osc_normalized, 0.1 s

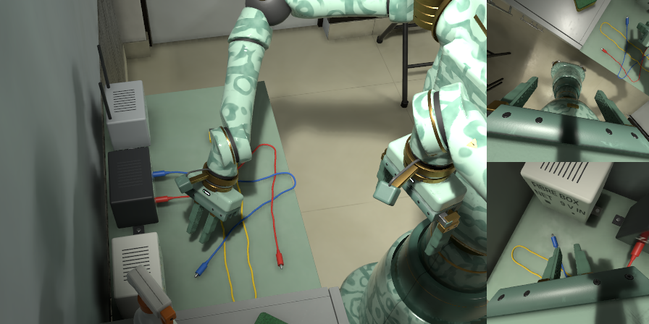R 564 -219 851, 45 18 -87, 37 -93 0, 24. L 341 70 1151, 0 0 -100, 0 -100 0, 110. Base. Camera 774 387 1893, -28 -55 -79, -89 46 0

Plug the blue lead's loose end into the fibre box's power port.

[0.002, 0.061, -0.004, 0.005, 0.000, 0.054, 0.56, 0.000, 0.000, 0.000, 0.000, 0.000, 0.000, -1.00, 0.000, 0.000, 0.000]
